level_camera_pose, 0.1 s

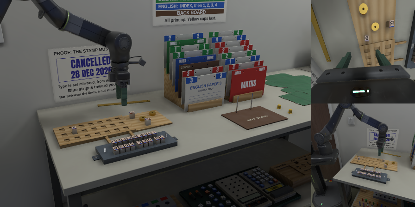R -136 405 1100, 0 100 -1, 34 0 -94, 76. Base. Camera 1343, 0 36 93, 100 0 0
R466601525500600499534500406076 B500500500

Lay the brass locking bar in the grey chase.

R466601539500600499531499405076
